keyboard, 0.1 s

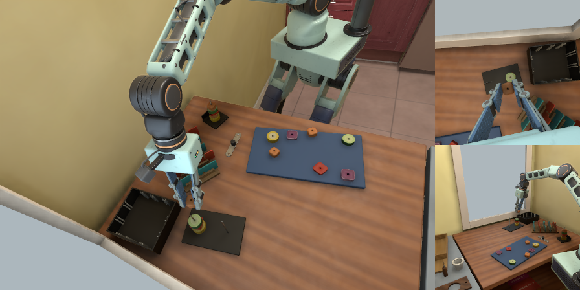R -169 528 234, -5 96 -26, -97 1 23, 28. Base. Camera 689, -15 80 59, 98 19 0

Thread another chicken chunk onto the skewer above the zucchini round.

> a4 s5 x3
